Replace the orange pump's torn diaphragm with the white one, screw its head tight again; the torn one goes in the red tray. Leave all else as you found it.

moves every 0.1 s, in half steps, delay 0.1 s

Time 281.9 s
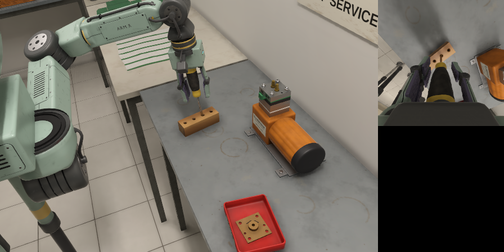C540 R491636447511599500598489486045e397597451

R500504500500500500462
hold
hold
hold
hold
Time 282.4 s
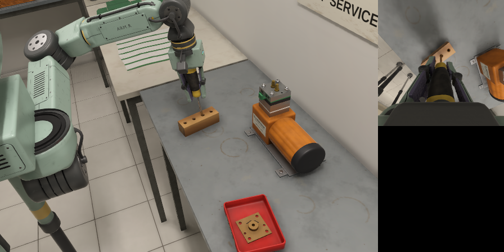C540 R491636447511599500598489486025e396597451

hold
hold
hold
R506498501499500506500
R512490500499500513500
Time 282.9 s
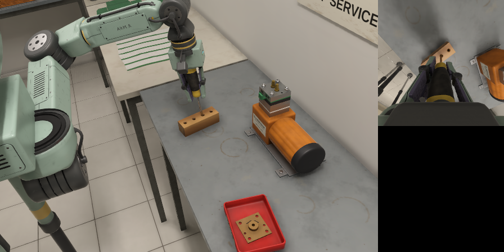C540 R491636447511599500598489486024e396597451

R513474498501500514500
R508460498503500511500
R507450497
R510442499500496504500
R522432495500486504500e534452486
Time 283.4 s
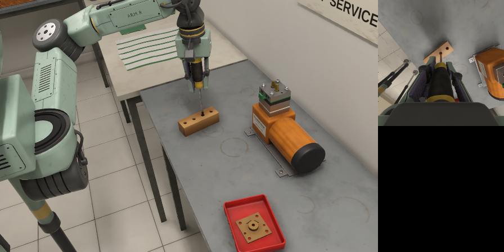C540 R493627447502600500599498486024e405591451

R537420490501474503500e545440480
R554414481502460501500e560442478
R566416477501450498500e579460482
R574424475501444498500e586462478
R580428472500442500500e589454465
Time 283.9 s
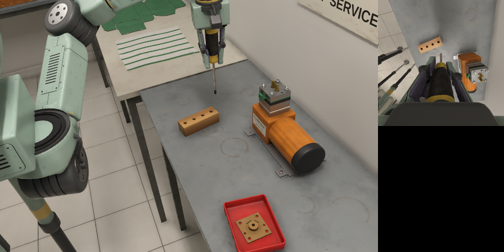C540 R506606443500600500598500519024e420578446

R587438469500446500500e592452457
R592452467501450498500e597474460
R585476472504460498500e592500472
R576494476501472498500e578508475
R555506482501486498500
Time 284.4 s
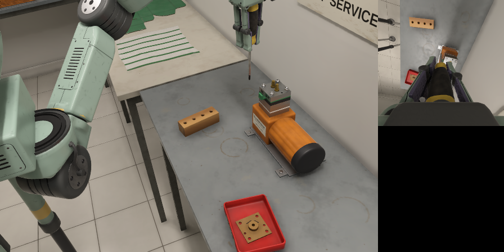C540 R529594435500600500581500559024e445570437

R535508489501494498500
R516506496
hold
hold
hold
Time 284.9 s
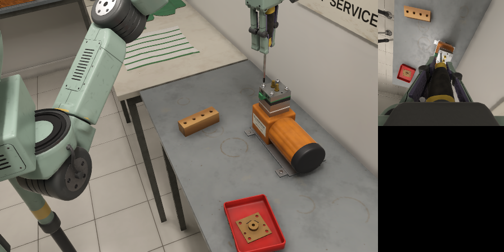C540 R535595433500600500578500563024e453571434

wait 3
R500502500
R500506500
R500514500
R500518500
R498512499
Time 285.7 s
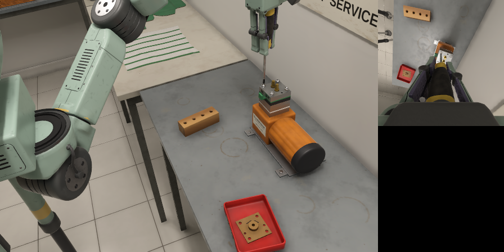C540 R535596433500600500578500562024e453572435

R500508500
hold
hold
R500508500499526502500
R500508500499556502500
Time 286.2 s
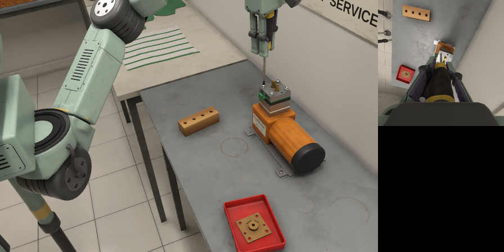C540 R535597433501600501578499563024e452572435

R502508501497586501500e506518509
R502508501497608501500e508520510
R502508501499622502500e511524509
R501508498499626502500e511522509
R500508500499624502500e506514506
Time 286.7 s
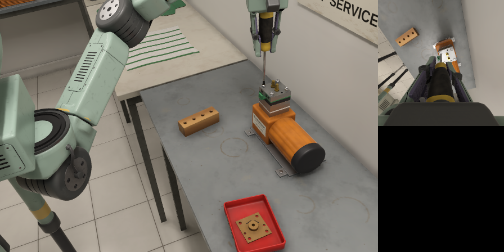C540 R535597433501600500599499488024e454576437

R500508500499624502500e502508504
R502508501499624502500e502506501
R503508499499624502500e503502499
R501508498499624502500e502502501
R501508498499624502500e502502501
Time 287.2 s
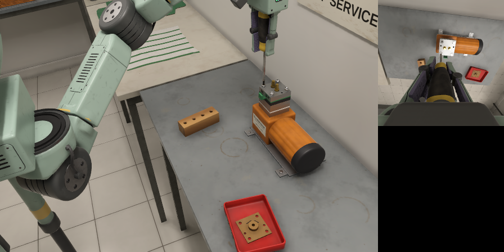C540 R535597433500600500533500406024e455577437

R500508500499622502500e499504502
R500508500499624502500e499504502
R500508500499622502500e498504503
R500508500499622502500e498504503
R500508500499622502500e498504503
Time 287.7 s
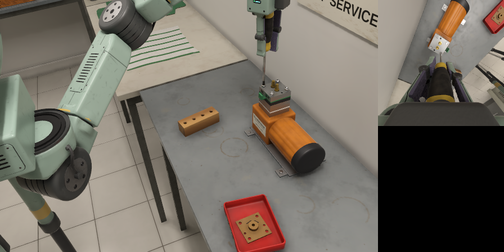C540 R535597432500600501428501430024e455577437

R500508500499626502500e499504502
R500508500499626502500e501504503
R499508502497622501500e500506504
R499508502496622502500e500506504
R502508501499614502500e501504503
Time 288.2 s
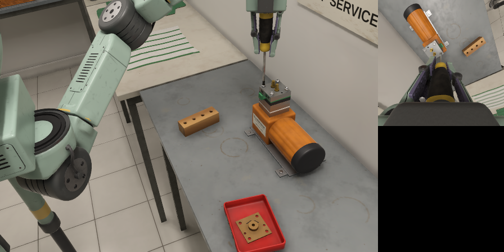C540 R535597432501600501406500534024e455577437

R500508500499574502500e501504503
R500508500499530502500e502504501
hold
hold
R500496500499488502500
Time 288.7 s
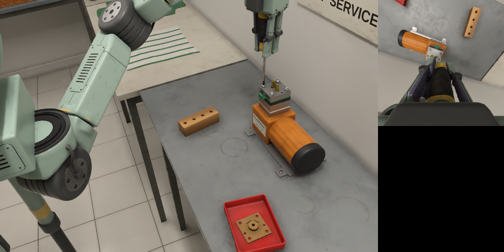C540 R535597432501600501437500578024e455578437

R500488500499468502500e501484491
R500488500499432502500e496476488
R501492498500400500500e493476489
R502498501501382498500e490478489
R500500500501376498500
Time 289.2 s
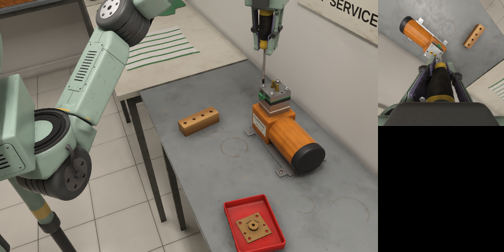C540 R535596432499600500409499542024e454574435

R500500500500380500500e490478489
R500498500500378500500e498490496
R500498500500380500500
R500502500500378500500
R502500501500380500500e501500498
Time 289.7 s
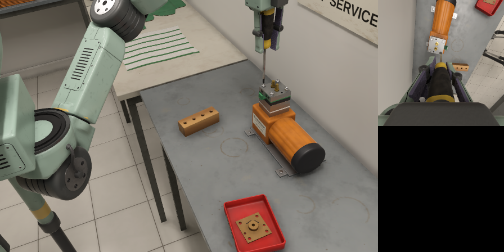C540 R535596432500600500423500436024e453570434

R500498500500380500500
R500500500500378500500e502502501
R500500500500378500500
R500500500500378500500e501504503
R499500502500378500500
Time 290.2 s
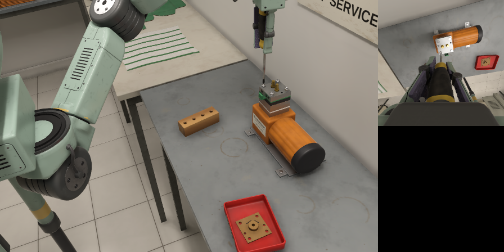C540 R536596432500600500523500403024e452570433

R499500502500376500500e501504503
R500498500500376500500
R500500500500376500500e501504503
R500500500500376500500
R499500502500378500500e499502502
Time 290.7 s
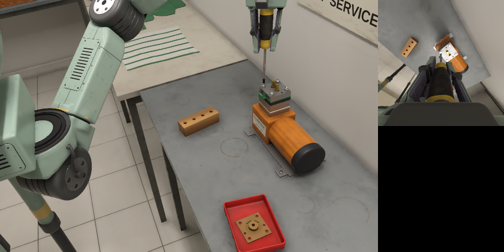C540 R535596433500600500598500479024e452570434

R497500501500382500500
R498510499500416500500
R500518500500456500500
R502514501500504500500
R500508500500546500500
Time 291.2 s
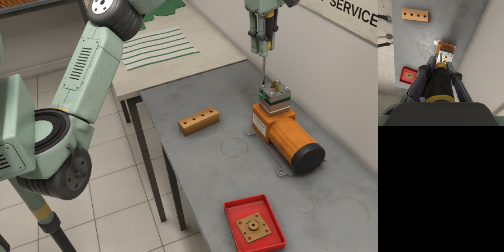C540 R535597433501600500581500559024e451570434

R501508498499586502500
R502508501499610502500e513524510
R502508501499622502500e511524509
R500508500499622502500e506518509
R501508498499626502500e508516507
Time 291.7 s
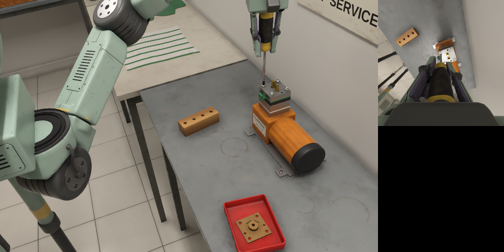C540 R535597433501600500599499488024e453574436

R501508498499624502500e508518507
R503508499499626502500e510520506
R502508501499626502500e507514504
R500508500499624502500e503506502
R500508500499622502500e499504502
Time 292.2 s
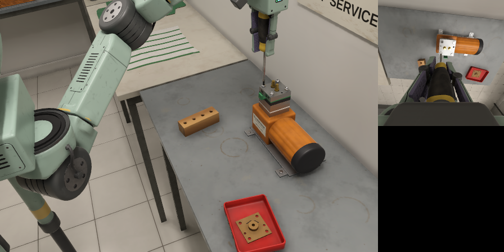C540 R535597433500600500532500405024e455578437

R501508498499624502500e502502501
R500508500499624502500e502502501
R500508500499624502500e501504503
R500508500499624502500e501504503
R500508500499624502500e499502502
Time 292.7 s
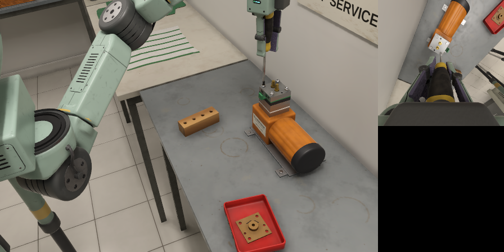C540 R535597432500600500429501430024e455578437

R500508500499624502500e499504502
R500508500499626502500e501504503
R500508500499624502500e501504503
R500508500499624502500e501504503
R500506500499614502500e501504503
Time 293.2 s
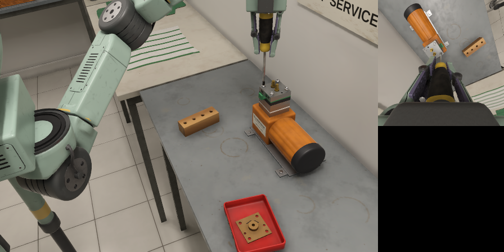C540 R535598432500600501406500533024e455577437

R500496500
R500488500499500502500e501484491
R500486500499440502500e497476486
R500492500500400500500e491476488
R502500501501380498500e491482492
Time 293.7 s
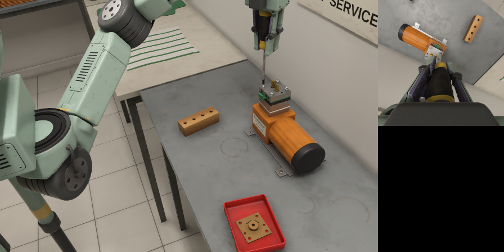C540 R535596432499600500420499560024e455575436

R500500500500376500500
R501498498500378500500
R500500500500378500500e491482492
R500500500500378500500
R500498500500376500500e497494498
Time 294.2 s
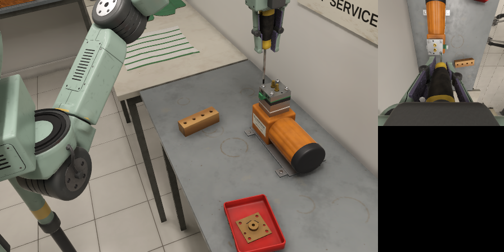C540 R535596432499600500410499456024e453571434

R502500501500378500500e502504501
R502500501500378500500e503506502
R500500500500376500500
R500500500500376500500e499502502
R499500502500376500500
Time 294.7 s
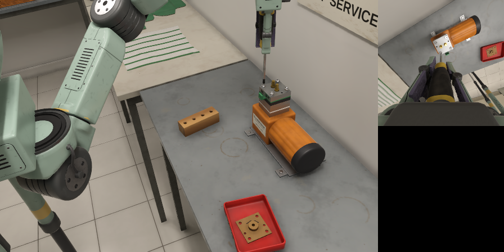C540 R536596432500600499501499400024e453570433

R500500500500380500500e499502502
R500498500500376500500
R500500500500376500500e501504503
R499500502500378500500
R497500501500378500500e500500500
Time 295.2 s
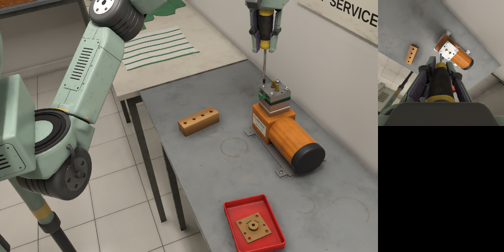C540 R536596433500600500590499457024e452570434

R497498501500376500500
R500500500500384500500e500500500
R500500500500426500500
R500500500500474500500
hold
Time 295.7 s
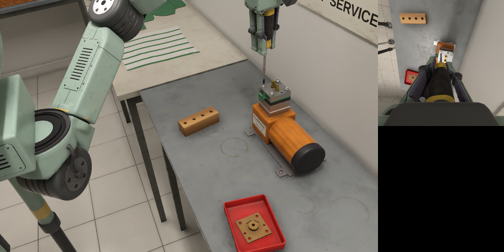C540 R535596433500600500586500551024e452570434

hold
R500510500500488500500
R500518500500480500500
R500516500500506500500
R500510500500546500500
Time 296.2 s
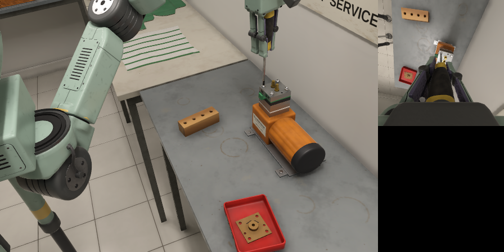C540 R535597433501600500580500560024e451570434

R502508501499586502500
R502508501499612502500e513524510
R503508499499622502500e511522509
R501508498500622500500e510524511
R501508498499624502500e513526510
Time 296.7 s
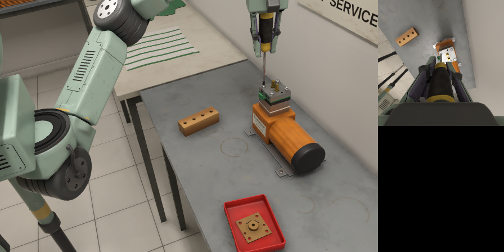C540 R535598433501600500599499488024e453575436

R502508501499624502500e510520506
R502508501499626502500e505510503
R500508500499626502500e503506502
R501508498499624502500e502502501
R501508498499626502500e500502500
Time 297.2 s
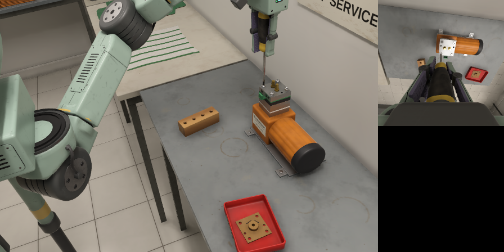C540 R535598433500600500533500406024e455578437

R501508498499622502500e499502502
R500508500499626502500e501504503
R500508500499624502500e501504503
R500508500499624502500e499504502
R500508500499624502500e499504502
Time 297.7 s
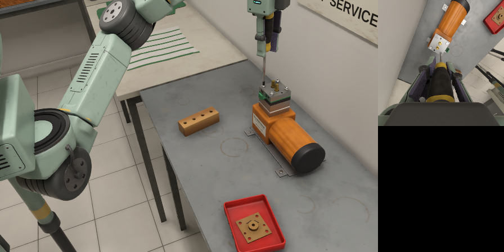C540 R535598432500600501429500430024e455578437

R500508500499626502500e499504502
R500508500499624502500e500504504
R500508500499624502500e500504504
R499508502499624502500e500504504
R499506502499612502500e499504502
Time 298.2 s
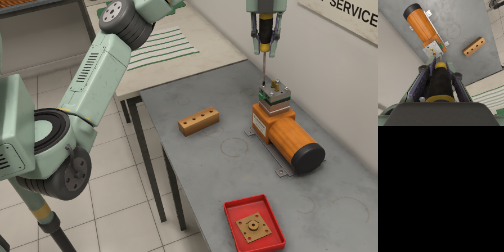C540 R535598432500600501406500534024e455578437

R502496501
R500488500499500502500e502484489
R501486498500438500500e496474488
R500492500501400498500e489476491
R500498500500384500500e492478490
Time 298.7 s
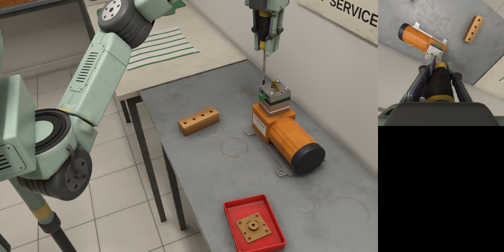C540 R535596432500600500419500559024e455575436

R500500500500378500500
R500500500500378500500e491478488
R500500500500380500500e494488494
R500498500500378500500
R502500501500378500500
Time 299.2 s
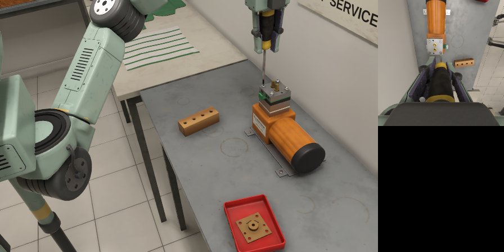C540 R535596432500600500411500455024e453570434

R502500501500380500500e503502499
R500500500500378500500
R500500500500376500500e501506503
R500500500500376500500
R500500500500378500500e501504503
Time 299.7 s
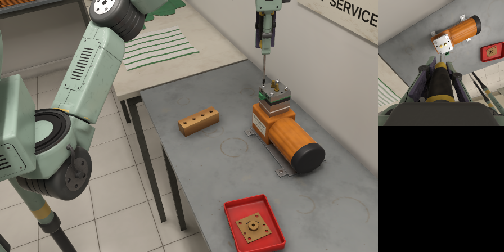C540 R536596433500600500502500400024e453570433

R499500502500376500500
R500500500500376500500e501504503
R500498500500378500500
R500500500500378500500e499502502
R497498501500378500500
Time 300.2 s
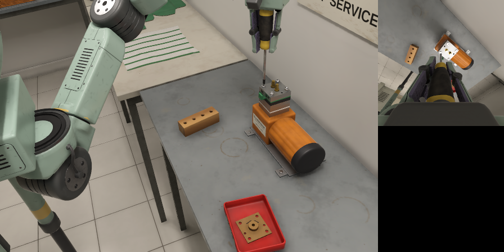C540 R536596433500600499590500457024e452570434

R497500501500380500500e497498501
R500500500500380500500e499502502
R500510500500412500500
R500518500500454500500
R500514500500504500500
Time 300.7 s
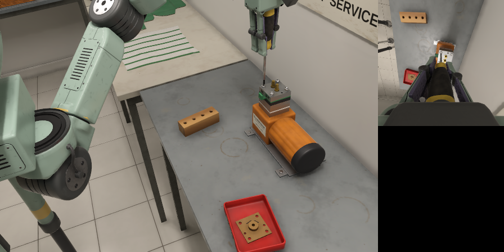C540 R535597433500600500584500555024e452570434

R501510498500548500500
R503508499499586502500
R502508501499610502500e511522509
R502508501499620502500e509520508
R500508500499624502500e505516508
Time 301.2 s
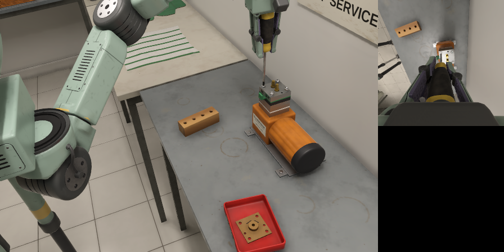C540 R535598433500600500599500510024e453574436

R502508501499626502500e506516506
R501508498499624502500e508520507
R501508498499626502500e510520506
R501508498499624502500e505512503
R500508500499624502500e501506503
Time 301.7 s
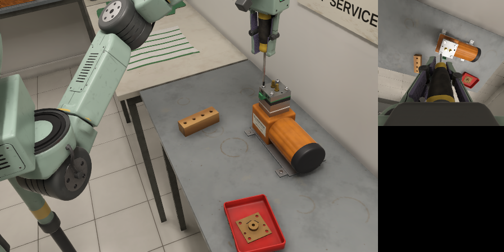C540 R535598433500600500553500415024e455578437

R500508500499624502500e501504503
R500508500499626502500e501502503
R500508500499626502500e502502501
R500508500499626502500e502502501
R500508500499624502500e503504502
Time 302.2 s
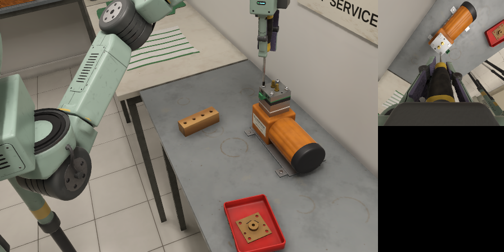C540 R535598432500600501447501415024e455578437

R500508500499624502500e501504503
R500508500499628502500e501502503
R500508500499626502500e499502502
R500508500499624502500e501504503
R500508500499624502500e501506503
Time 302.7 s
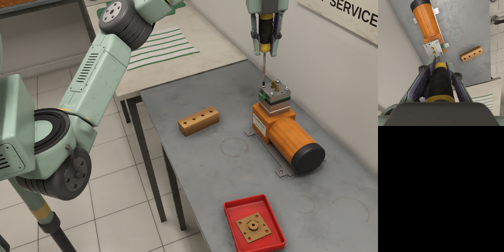C540 R535598432500600501401500512024e455578437

R500508500499616502500e501504503
R500508500499576502500e501504503
hold
hold
hold
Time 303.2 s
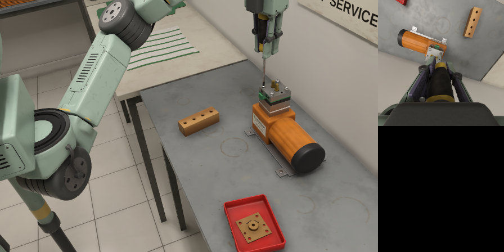C540 R535598432501600501437500577024e455578438

R502496501499490502500
R502488501499470502500e502484489
R501488498500434500500e496476488
R498492499500400500500e490476489
R500498500500382500500e490478489
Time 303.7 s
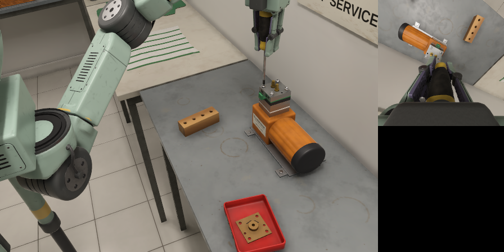C540 R535596432500600500420500559024e455575436

R502500501500380500500
R500498500500378500500e490478489
R500498500500378500500e494486494
R500498500501376498500
R500502500500376500500
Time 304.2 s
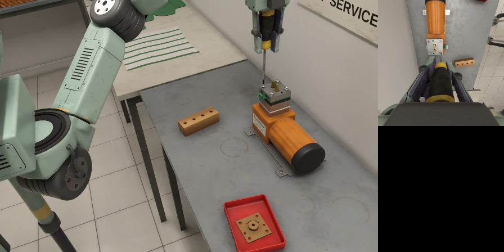C540 R535596432500600500410500456024e453570434

R500500500500378500500e503504499
R500498500500378500500
R502500501500378500500e503504502
R500500500500378500500
R500500500500380500500e501504503
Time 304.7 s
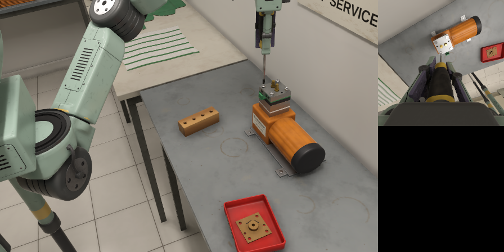C540 R536596433500600500502500400024e452570434

R499500502500376500500
R500500500500378500500e499502502
R500498500500380500500
R500500500500380500500e501504503
R499500502500378500500
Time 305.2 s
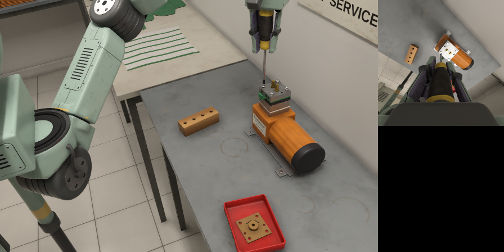C540 R536596433500600500591500458024e452570434

R500500500500378500500e498500499
R498500499500382500500e497502501
R498510499500414500500
R499518502500454500500
R500514500500504500500
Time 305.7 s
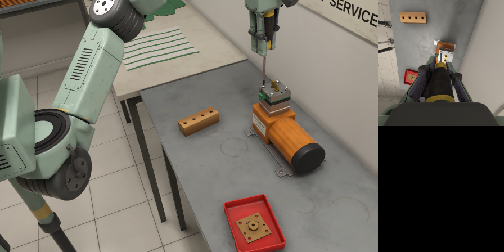C540 R535597433500600500584500555024e452571434

R500508500500546500500
R501508498500584500500
R502508501499610502500e511522509
R503508499499624502500e512522507
R502508501499626502500e508516507
